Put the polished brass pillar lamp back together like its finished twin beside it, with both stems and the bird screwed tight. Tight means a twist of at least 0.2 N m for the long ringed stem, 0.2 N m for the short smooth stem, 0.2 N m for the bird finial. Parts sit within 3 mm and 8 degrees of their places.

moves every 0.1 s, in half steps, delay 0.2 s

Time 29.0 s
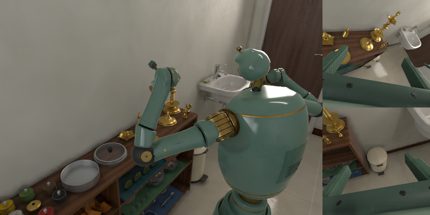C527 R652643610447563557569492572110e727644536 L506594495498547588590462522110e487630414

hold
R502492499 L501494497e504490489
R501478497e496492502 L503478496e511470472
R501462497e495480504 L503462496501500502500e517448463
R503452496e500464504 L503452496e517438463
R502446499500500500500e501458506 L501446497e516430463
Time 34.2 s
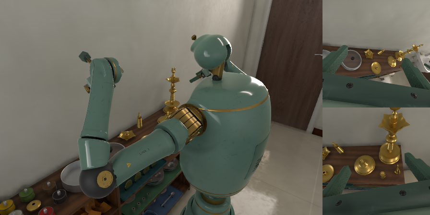C527 R556623600433563540545492589110e647628552 L448575449474547584580462546110e463603354

R477526477499492496500
R460542465500488493500
R447556450498482491500
R438566442496480491500
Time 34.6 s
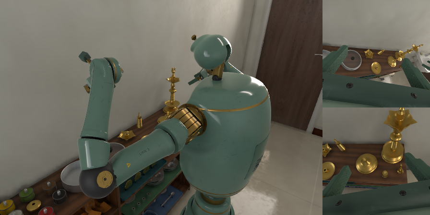C527 R552627597433565537541491591110e647628553 L448575449474547584580462546110e463603354

R435570439496478491460
R431572437497476492460
R433570435497476492461
R447556447498480494500e466436548
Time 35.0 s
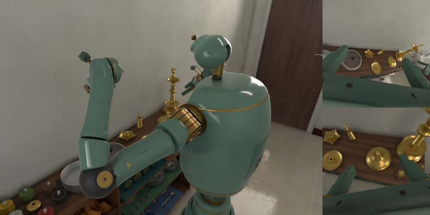C527 R538643584433570525526491596074e644624558 L448575449474547584580462546110e463603354

R464542462498486497500e465450537
R470536470496488498500e469508519
R467534470498488497500e465560507
R454548457498482497500e449590499
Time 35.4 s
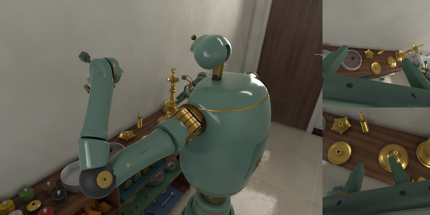C527 R527655573434574515513492599050e636612568 L448575449474547584580462546110e463603354

R439564443496476495500
R431572437496476495500
R433570435496476498500
R436570436496474498500
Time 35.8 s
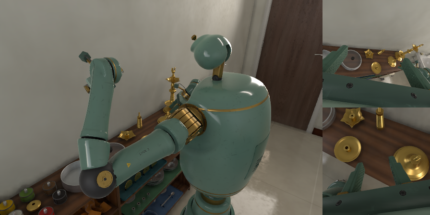C527 R515667563435576503497494600050e625630568 L448575449474547584580462546110e463603354

R434572437496474498500
R439568443496478498500
R446562448496480501500
R460548460496484501500
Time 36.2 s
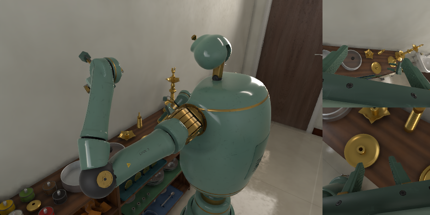C527 R500683548438577488478497597050e608646564 L448575449474547584580462546110e463603354

R476532475497490500500
R490516490
R498504497
hold
